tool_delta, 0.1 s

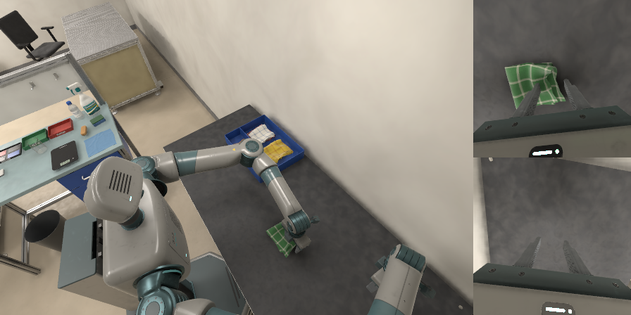R 369 1011 204, 0 100 0, -86 0 -51, 59. L 104 1125 398, -3 100 5, 50 6 -86, 63. Base. Camera 1150, -10 77 63, 99 13 0

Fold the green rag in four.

R500500500 L499500507499500500500 B500500500
